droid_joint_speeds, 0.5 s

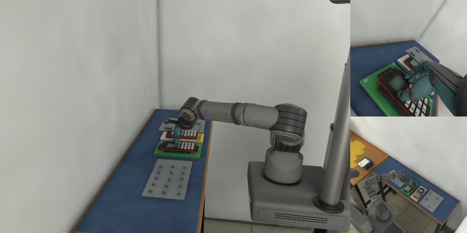R joints -86 59 -97 117 31 49 64, 464 -17 39, 23 0 -97, 19 -98 5, 33, tips 13 17 105, 18 62 105, 3 63 105. Torso joints 400. Base. Camera 277 1026 538, 17 -92 -35, -98 -18 0

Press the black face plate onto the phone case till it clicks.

[0.03, 0.02, 0.07, 0.02, 0.03, -0.05, 0.02, 0.56, 0.000, 0.000, 0.000, 0.000, 0.003, 0.000, 0.000, 0.000, 0.000, -0.001, 0.000, 0.000, 0.000]
